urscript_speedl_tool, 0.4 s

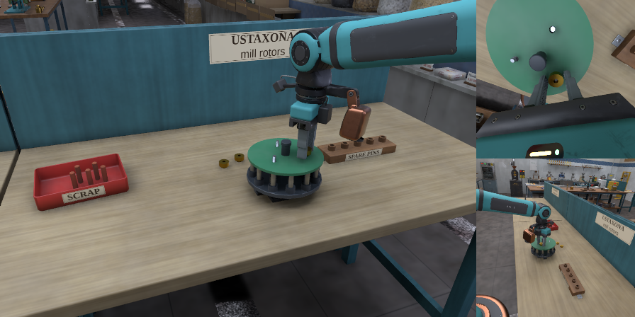R 156 383 744, 0 100 0, 51 0 86, 33. Base. Camera 1294, 0 48 88, 100 0 0

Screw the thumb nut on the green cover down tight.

speedl(in_tool([-0.001, 0.001, 0.000, 0.01, 0.00, -2.02]), a=5)
rq_move(179)
set_base([0.000, 0.000, 0.000])
